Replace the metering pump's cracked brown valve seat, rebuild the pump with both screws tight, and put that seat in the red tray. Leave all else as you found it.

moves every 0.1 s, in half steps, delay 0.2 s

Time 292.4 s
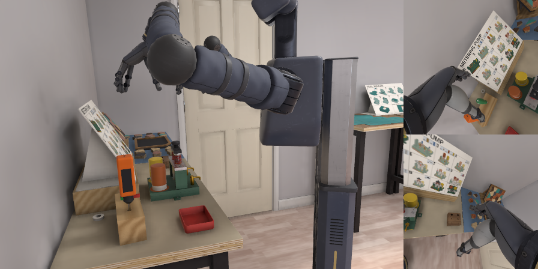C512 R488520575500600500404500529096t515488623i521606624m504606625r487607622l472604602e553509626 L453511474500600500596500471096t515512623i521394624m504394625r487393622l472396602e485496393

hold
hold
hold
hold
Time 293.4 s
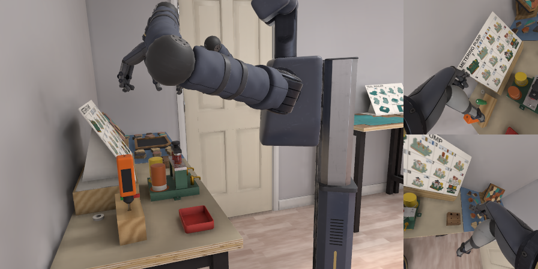C512 R489520575500600500404500529096t515488623i521606624m504606625r487607622l472604602e554509626 L453511474500600500596500471079t515512623i517395624m505440608r488438613l475425609e484496394

Ll500501478
Lr500499497l500500494
Lr500500499l501500498
Ll501500498
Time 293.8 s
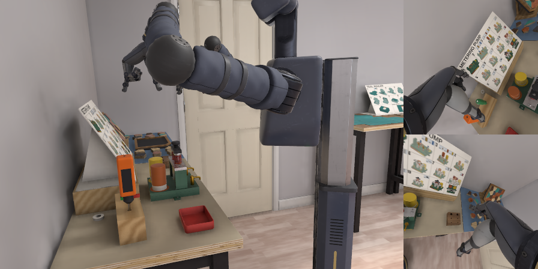C512 R489520575500600500404500529096t515488623i521606624m504606625r487607622l472604602e554509626 L453511474500600500596500471072t515512623i515395624m506456575r490460567l478462563e484496394

Lt500499500i500502501l500499497
L481500485506502497500t500491502i500515502
L450500466515504495500t500487501i500517499
L431500451522504493500t500486499i500513496
L427502444522506493500t500489495i500510486
L427508447521506492500t500489488i501511484
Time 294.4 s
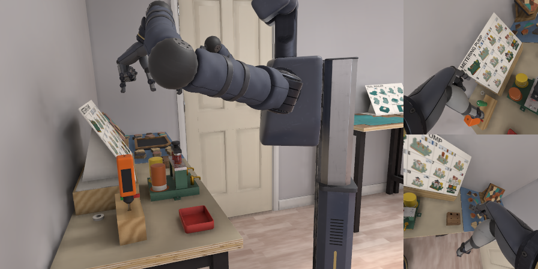C512 R489521576500600500404500529096t515488623i521606624m504606625r487607622l472604602e554509626 L448511471502600505595499469056t515504625i515409625m506456575r490460566l478461560e486499390

L430516455524504492500t500489484i501509488
L436532463522504493500t501490487i501503495
L443550470520504493500t500495493i500501499
L454566480515504495500t499501501i500501500
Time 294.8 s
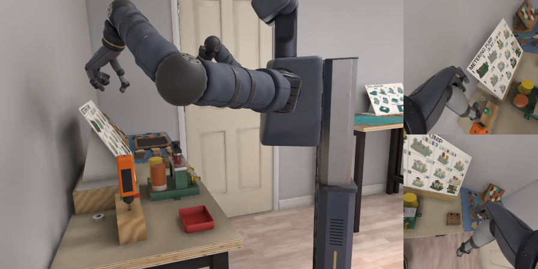C512 R489520575500600500404500529096t515488623i521606624m504606625r487607622l472604602e554509626 L432512461509597522594499465032t516487613i516423608m506456575r490460566l478461560e490506384

L469578493513504498500t500499500e513526485
L480582501510502498500
L486582506508500497500
L489584509508502497500
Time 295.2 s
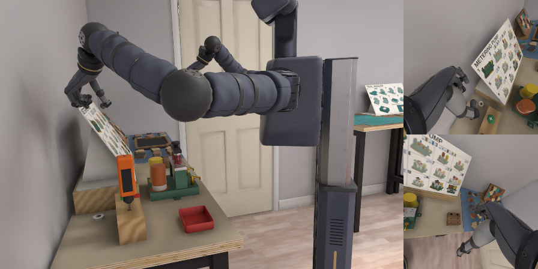C512 R488520575500600500404500529096t515488623i521606624m504606625r487607622l472604602e554509626 L422526457514593534592499462028t516484608i516425607m506456575r490460566l478461560e492513381

L488584508507502498500
L486584506507500498500
L486584506508502497500
L488584508508502497500
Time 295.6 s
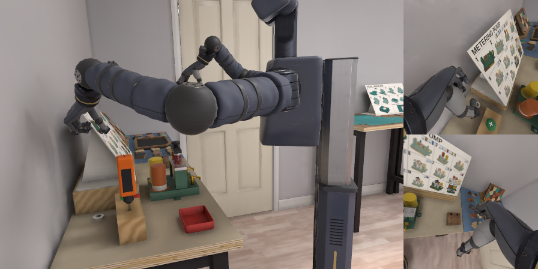C512 R489520575500600500404500529096t515488623i521606624m504606625r487607622l472604602e554509626 L419545459517591539592500461026t516482607i516425607m506456575r490460566l478461560e493519380

L488584508507500498500e497524506
L488584508507502498500e495524509
L488584508507502498500e491528513
L489584506508502497500
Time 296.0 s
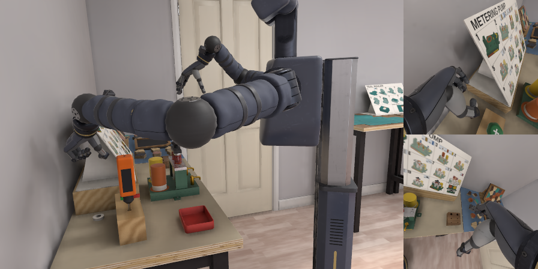C512 R489520575500600500404500529096t515488623i521606624m504606625r487607622l472604602e554509626 L416563460520588544592500460026t516482607i516425607m506456575r490460566l478461560e493525381

L490584505508502497500
L494568503
L499542501
L500524500
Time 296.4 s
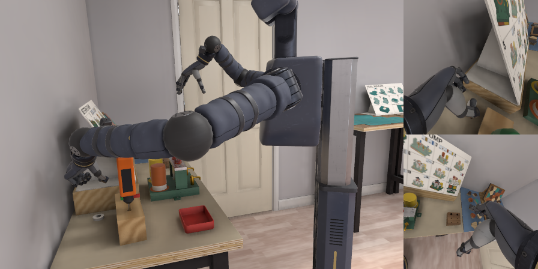C512 R489520575500600500404500529096t515488623i521606624m504606625r487607622l472604602e554509626 L413582462523584549591500458026t516482607i516425607m506456575r490460566l478461560e491533384

L501520501
L500520500
L500522500
L500518500
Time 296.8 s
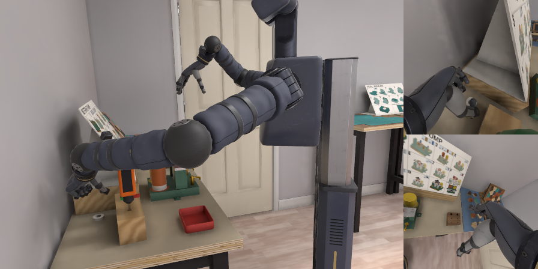C512 R489520575500600500404500529096t515488623i521606624m504606625r487607622l472604602e554509626 L413590462523584549591500458026t516482607i516425607m506456575r490460566l478461560e490536386

hold
L500500500
hold
hold
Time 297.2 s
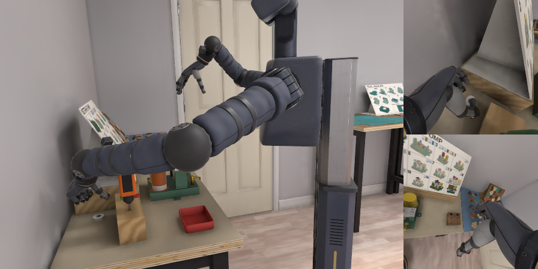C512 R489520575500600500404500529096t515488623i521606624m504606625r487607622l472604602e554509626 L413593462523584549591500458026t516482607i516425607m506456575r490460566l478461560e490538387

L500502500
L501516499503500500500
L501530499503502500500
L501538499501502499500
L500538500
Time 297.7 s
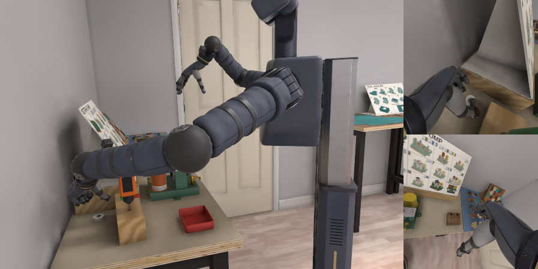C512 R489520575500600500404500529096t515488623i521606624m504606625r487607622l472604602e554509626 L413596462523584550591500458026t516482607i516425607m506456575r490460566l478461560e491539387

L500538500
L501538501e498512509
L501540499
L499536499t500496500i500504500
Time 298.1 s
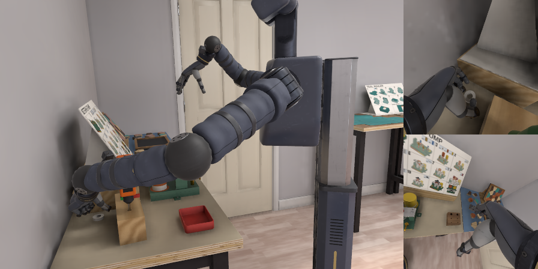C512 R489521575500600500404500529096t515488623i521606624m504606625r487607622l472604602e554509626 L413604462524583550590500457026t516482607i516425607m506456575r490460566l478461560e490543389

L500528500t501495500i501505500
L500514500i501505500
L500504500i500505500
Li500505501
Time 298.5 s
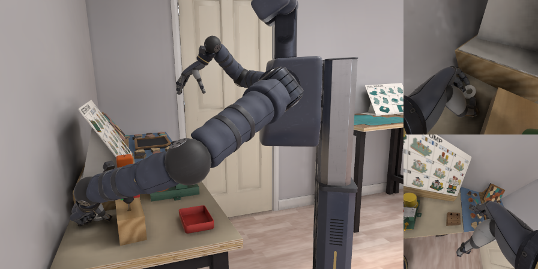C512 R488520575500600500404500529096t515488623i521606624m504606625r487607622l472604602e554509626 L413611462524583550590500457020t517478607i517429607m506456575r490460566l478461560e490546391

Lt499501500i500501500
Lt499499499i500501499m500500499r500500499l501500499
Lt500496499i501503498m500500497r500500497l501500497
Lt500494499i501505498
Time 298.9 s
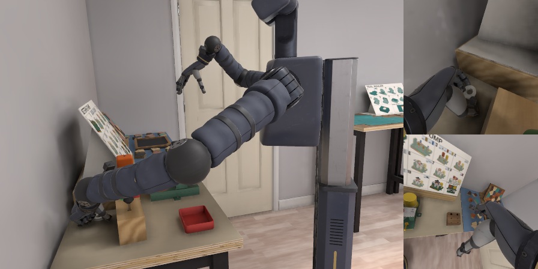C512 R489520575500600500404500529096t515488623i521606624m504606625r487607622l472604602e554509626 L413611462523583550590500457018t517478607i517432608m506456574r490460566l478461560e490547391

Lm500500497r500500497l501500497
Lt500494498i501507498m500500497r500500497
Lm500500497r500500497l501500498
Lm500500497r500500497l500500498
L500498500m500500497r500499497l500500498
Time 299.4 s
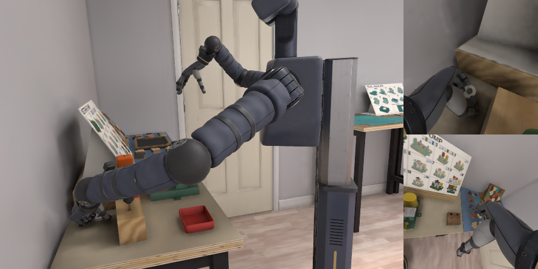C512 R489520575500600500404500529096t515488623i521606624m504606625r487607622l472604602e554509626 L413611462524583550590500457016t517476606i517432607m507456570r490460562l479461556e490547391

L500478500
L500454500t500496499i501506498m500500497r500499498l500499498
L500440500t500498499i501505498m500500497r500499498
L501440501t499499500i500504499m500499499r500498499l500499499
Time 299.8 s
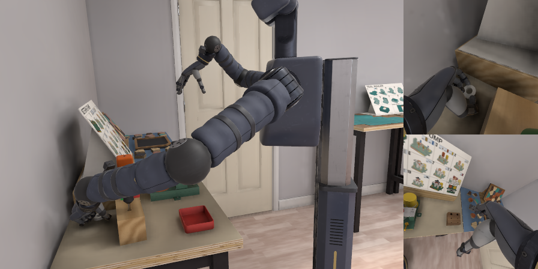C512 R488521575500600500404500529096t515488623i521606624m504606625r487607622l472604602e554509626 L413609462524583550590500457016t517475606i517432608m507456567r490460559l479461554e490546391

L500442500m500500501r500499500l500499500
L500440500m500500502r500499501l500500501
L500422500e501458484
L500404500500498500500
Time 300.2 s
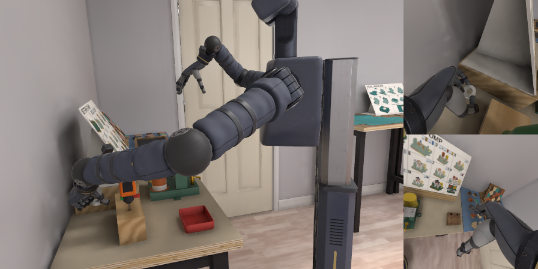C512 R489520575500600500404500529096t515488623i521606624m504606625r487607622l472604602e554509626 L414597462524583550590500457016t517475607i517432608m507456565r490458557l478459552e490540387

L500396500
L503396500500498500500
L510398504500496500500t501498499m500500501r500500501l501500501
L522402506501494499500i501505498
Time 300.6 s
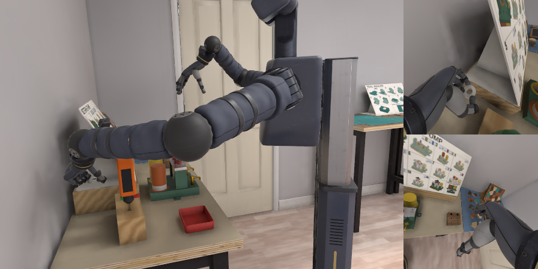C512 R489520575500600500404500529096t515488623i521606624m504606625r487607622l472604602e554509626 L413577462523583550591500458016t517476607i517432608m507456566r490458558l478460553e491531384

L546418512501494499500
L572438516500494500500t500497499m500500499r500500499l500500499
L590464523500492500500i501506498m500500498l500499499
L599484525500490500500t500496498m500499497r499499498l500499498
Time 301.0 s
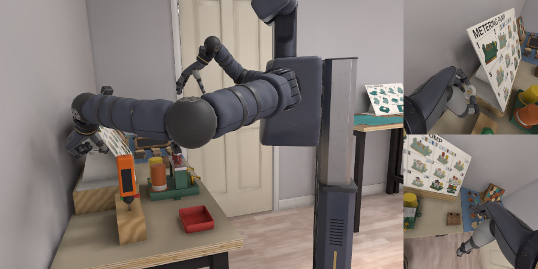C512 R488521575500600500404500529096t515488623i521606624m504606625r487607622l472604602e554509626 L419556463521583551593500462016t518476607i517432608m507456567r490458559l479460554e494524380

L602496525501490499500t500495498i501507497r499499498
L602500525501492499500
L600506526501492499500m500500499r500500499l500500499
L598514527501492499500
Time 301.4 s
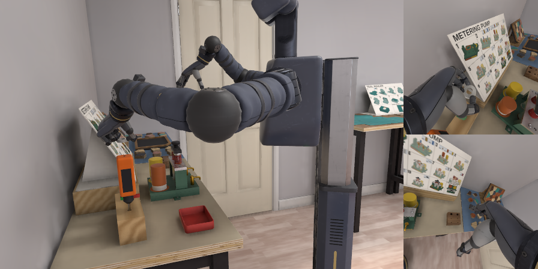C512 R489520575500600500404500529096t515488623i521606624m504606625r487607622l472604602e554509626 L440551468516583553595501469016t518475607i517432608m507455564r490457557l478459552e504520372

L587538523500492500500
L572562519499492499500r500499499
L546584512500494497500t500497499i501506498
L522596506501496499500t499499499i500504498r500500501
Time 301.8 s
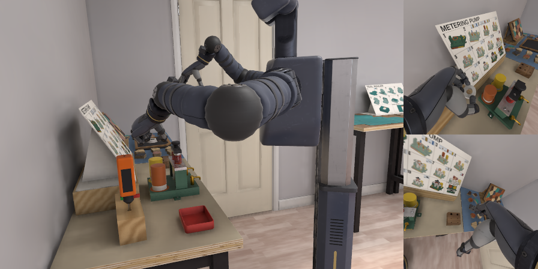C512 R489520575500600500404500529096t515488623i521606624m504606625r487607622l472604602e554509626 L461555474512583554597501476016t518475607i517432608m507455563r490457556l478459551e511519367

L506602503m500500502r500501502l501500501e488518508
L500604500500498500500i501504498l501501502
L500602500499496501500m500501502
L501604499t500497499i501505498
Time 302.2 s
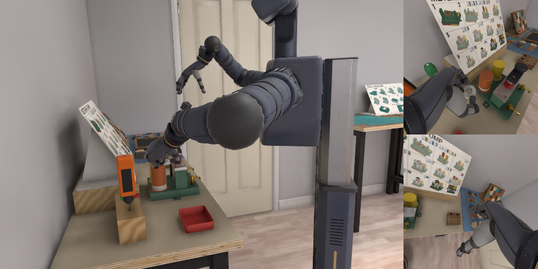C512 R489520575500600500404500529096t515488623i521606624m504606625r487607622l472604602e554509626 L467576475512583555598500479017t517476606i517432608m507455564r490457557l478459551e511523368

L499604499500496500500i501506498l500499500
L500598500i500505498m500500499
L500572500i501506498r500500499l500499499
L499546499t500496499m500499498
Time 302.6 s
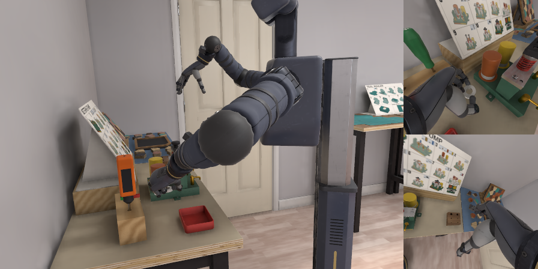C512 R489520575500600500404500529096t515488623i521606624m504606625r487607622l472604602e554509626 L467599475511583555598500481016t517476606i517432608m507456566r490458558l479459553e507532371

L499524499t500497499r500499498l500500499
L500512500t500499500i500504499m500499500r500500499
Lm500500502r500500501l501501501
Lt500498499m500501502r500501502
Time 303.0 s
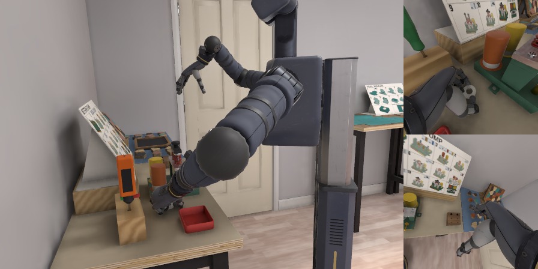C512 R489520575500600500404500529096t515488623i521606624m504606625r487607622l472604602e554509626 L467611475510583555598500482017t517476607i517432608m507455564r490457557l478458552e506538374

Li501505498
Lt500497499i501506498r500500499
Li501505498m500500499
Lt500499500i500502500r500500499
L500498500t500501500i500499500m500499500r500500501
Lt500502500i500498500m500500501
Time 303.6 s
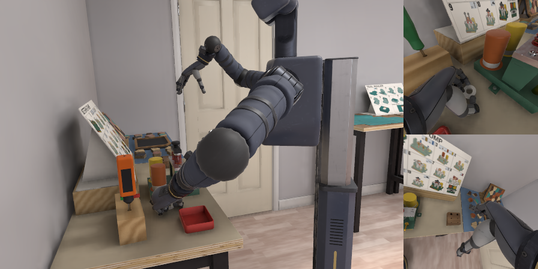C512 R489520575500600500404500529096t515488623i521606624m504606625r487607622l472604602e554509626 L467611475510583555598500482016t518476607i517432608m507456565r490458558l479459553e506539374

L500496500t499504500i499497500
L500478500t499505500i499496500
L500454500499500501500i499496500m500501503r500500502l500501502
L492426500489500503500t498509506i498489506m500501505r500500503l500501504
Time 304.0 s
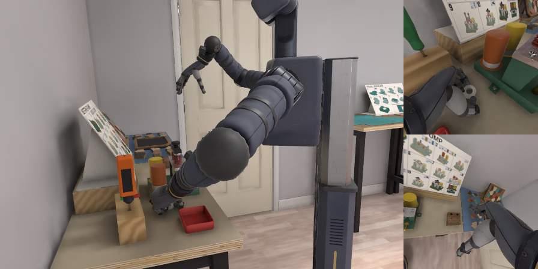C512 R489521575500600500404500529096t515488623i521606624m504606625r487607622l472604602e554509626 L467611475510583555598500482020t518478607i517430608m507456566r490458558l479459553e506538374

L486408501480500504500t498510508i498489508m500500506r500499504
L485402502476502505500m500500505r500500502l500500503e479458505
L482400502475504504500r500500502
L480400501475502504500t499500501l500500502
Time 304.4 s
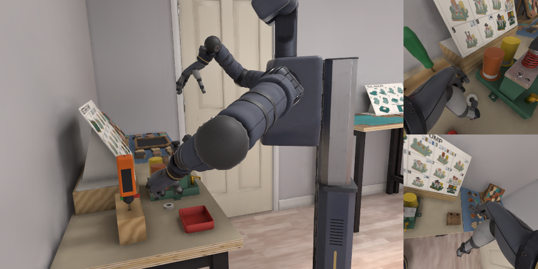C512 R489520575500600500404500529096t515488623i521606624m504606625r487607622l472604602e554509626 L465596475508587548598501482035t516488612i515419614m507457571r490458562l479461556e505532372

L482402502475502504500t500500501m500500501r500500502
L482402502475502504500r500501501
L482402502475502504500r500501501l501500501
L480402501475502504500
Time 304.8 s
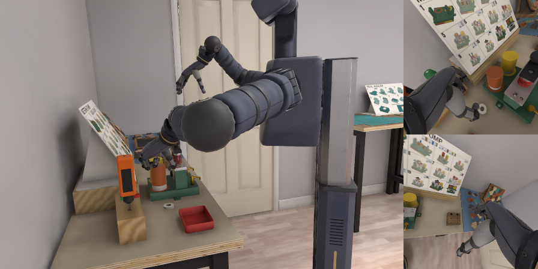C512 R489520575500600500404500529096t515488623i521606624m504606625r487607622l472604602e554509626 L461574475505595530598501480039t515491615i514416616m507457574r490458564l478461559e499524375

L480402501475502504500r500501501
L480402501475502504500e458450543
L483408501476502505500r500501501
L490444502486502503500
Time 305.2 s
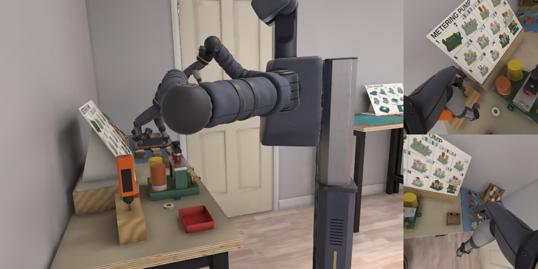C512 R489520575500600500404500529096t515488623i521606624m504606625r487607622l472604602e554509626 L457552474502599512598500479039t515491616i514416616m507457574r490459565l479461559e490517383

hold
L499500499
hold
hold
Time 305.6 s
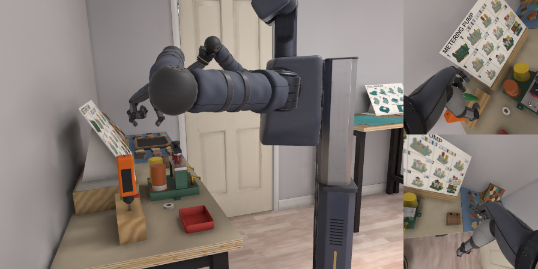C512 R489521575500600500404500529096t515488623i521606624m504606625r487607622l472604602e554509626 L455540474500600500597500477039t515491616i514416616m507457574r490460566l479461560e485510389

hold
hold
L499500501
hold
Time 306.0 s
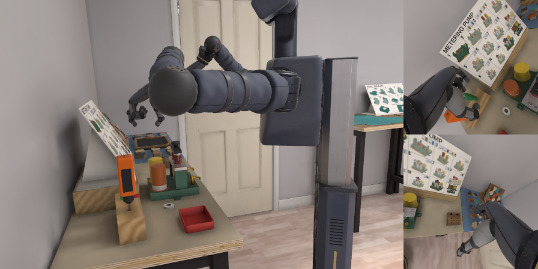C512 R489520575500600500404500529096t515488623i521606624m504606625r487607622l472604602e554509626 L454540474500600501597500477039t515491616i514416616m507457574r490460566l479461560e485510389

hold
hold
hold
B500500503
B500500510
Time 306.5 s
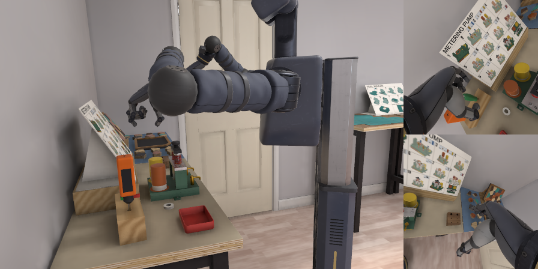C512 R489520575500600500404500529096t515488623i521606624m504606625r487607622l472604602e554509626 L454540474500600501597500477039t515491616i514416616m507457574r490460566l479461560e485510389

B500500518
B500500526
L500500497 B500500533
R500500497 B500500539
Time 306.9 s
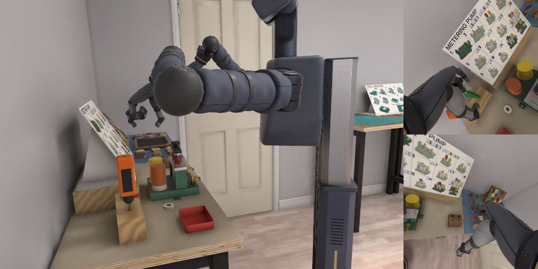C512 R486521572500600500403500526096t515488623i521606624m504606625r487607622l472604602e551509626 L455540470500600501598500481039t515491616i514416616m507457574r490460566l479461560e488510387

L501500499 B500500545
R499500499 L501500499 B500500551
B500500556
B500500561
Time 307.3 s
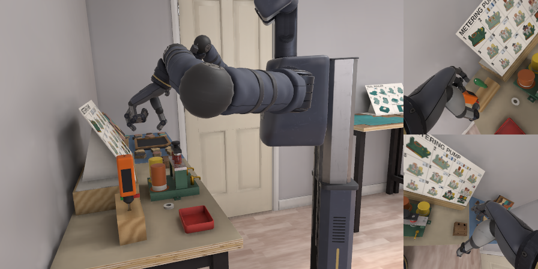C512 R476521559500600500401500513096t515488623i521606624m504606625r487607622l472604602e535509621 L459540453500600501600500493039t515491616i514416616m507457574r490460566l479461560e500510376

B500500566
L501500499 B500500571
R501498499 B500500574
L501500499 B500500577
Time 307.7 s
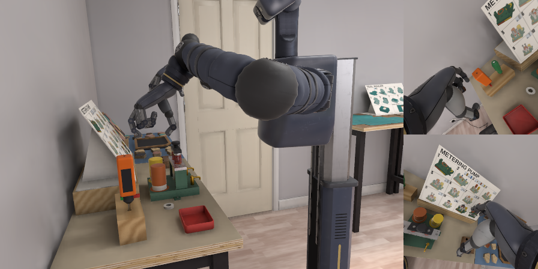C512 R464521537500600500400500494096t515488623i521606624m504606625r487607622l472604602e511509610 L468540430500600501599500513039t515491616i514416616m507457574r490460566l479461560e523510363

R501500499 B500500579
B500500581
B500500582
B500500583
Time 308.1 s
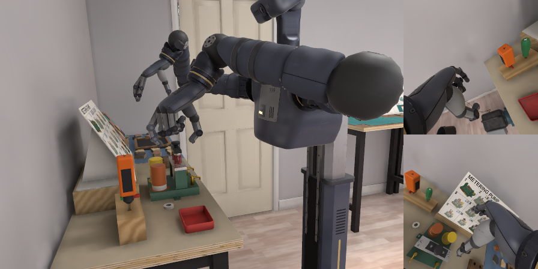C512 R456521507500600500405500470096t515488623i521606624m504606625r487607622l472604602e485509590 L486540404500600501593500536039t515491616i514416616m507457574r490460566l479461560e555510352

L501498501499498499500 B500500583
B500500581
L500500500500500500500 B500500580
B500500578
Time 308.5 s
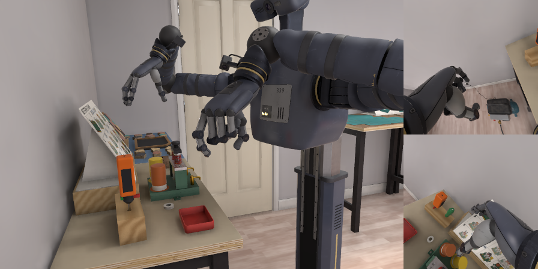C512 R456521475500600500415500447096t515488623i521606624m504606625r487607622l472604602e463509562 L510540383500600500581500559039t515491616i514416616m507457574r490460566l479461560e590510350

B500500575
B500500571
B500500567
B500500563
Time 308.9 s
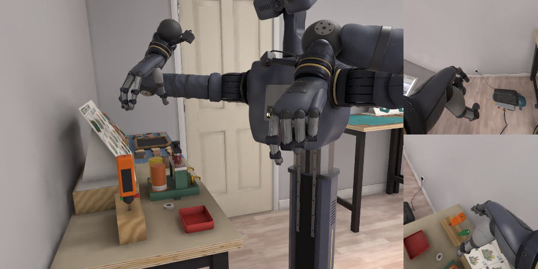C512 R463521445500600500430500428096t515488623i521606624m504606625r487607622l472604602e449509531 L538540369500600500565500576039t515491616i514416616m507457574r490460566l479461560e623510356

B500500558
B500500552
B500500546
B500500540
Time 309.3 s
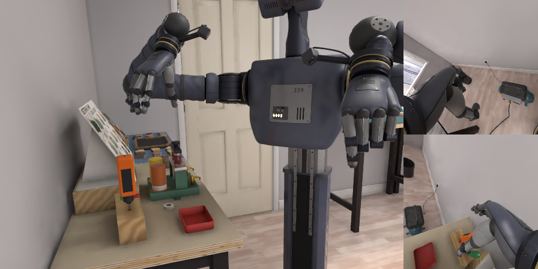C512 R474521424500600500445500417096t515488623i521606624m504606625r487607622l472604602e443509504 L561540363500600500549500587039t515491616i514416616m507457574r490460566l479461560e649510367

R497500503 B500500533
L497500500 B500500526
B500500520
B500500513
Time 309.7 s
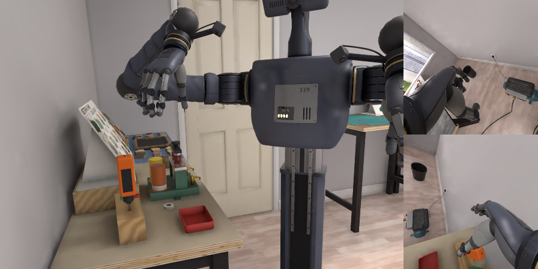C512 R482521412500600500455500411096t515488623i521606624m504606625r487607622l472604602e443509487 L576540361500600500538500592039t515491616i514416616m507457574r490460566l479461560e664510376

R499500501 L499500501
B493500500
B479500499
B465500500
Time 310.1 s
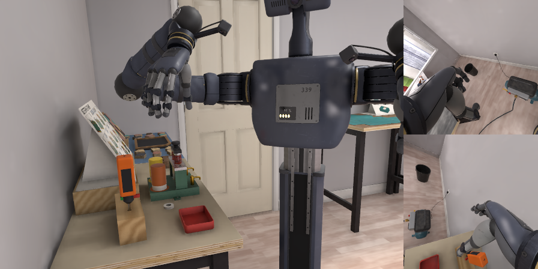C512 R485521409500600500458500409096t515488623i521606624m504606625r487607622l472604602e443509481 L580540361500600500535500593039t515491616i514416616m507457574r490460566l479461560e668510380

L506492514 B454500500
B446500500
B443500500
B447500500
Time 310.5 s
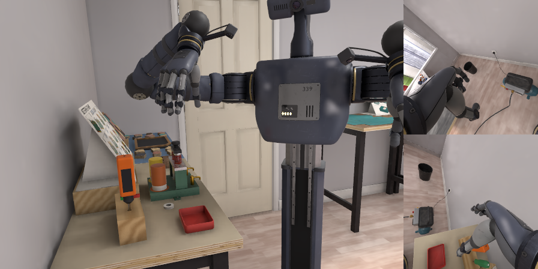C512 R491521424500600500458500409096t515488623i521606624m504606625r487607622l472604602e449509494 L587540376500600500536500593039t515491616i514416616m507457574r490460566l479461560e674510392

B455500500
R497502494 B465500500
B479500500
B493500498
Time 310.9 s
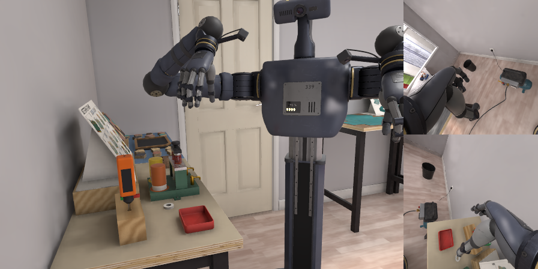C512 R501520445500600500458500409096t515488623i521606624m504606625r487607622l472604602e458509515 L596539397500600500536500593039t515491616i514416616m507457574r490460566l479461560e683510413

B500500492
B501500483
B501500472
R500498508 L499496507 B500500462
